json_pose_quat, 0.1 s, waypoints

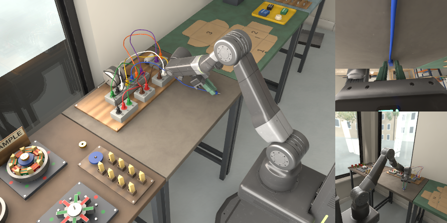R 484 -177 837, -67 -23 -71, 32 -95 0, 19. Base. Camera -49 845 1839, 44 -55 -71, -80 -60 -3
{"arm": {"position": [0.484, -0.177, 0.837], "rotation": [0.063, 0.911, 0.151, -0.377], "gripper": 0.019}, "base": [0.000, 0.000, 0.000]}

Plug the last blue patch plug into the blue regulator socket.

{"arm": {"rotation": [0.062, 0.912, 0.152, -0.375], "gripper": 0.000}}
